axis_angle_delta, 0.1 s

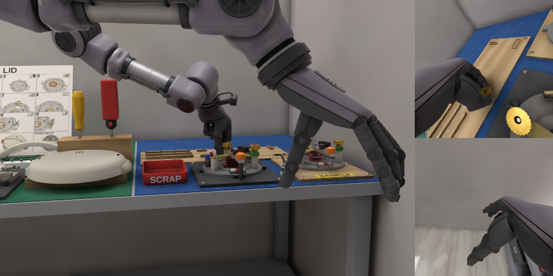R 623 -8 113, 0 0 -100, 100 0 0, 96, tips 15 -12 123, 26 105 124, 5 106 125, -16 106 122, -40 102 103. L 315 581 21, 0 0 -100, -6 -100 0, 18, tips 15 -29 124, 22 -64 126, 5 -62 126, -12 -43 56, -28 -40 50. Base. Camera 627 -523 253, -30 94 -17, 95 30 -1

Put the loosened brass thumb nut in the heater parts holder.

right position: 0.0 0.0 0.0
left position: -0.1 -0.1 -0.6; rotation: 0.43 -0.50 0.75 0.3; gripper: 0.4; thumb: 0.1 -1.3 -0.4; index: -0.1 0.7 -0.2; middle: 0.0 0.6 -0.2; ring: 0.0 0.1 0.1; little: 0.0 0.0 0.0
base: 0.0 0.0 0.0
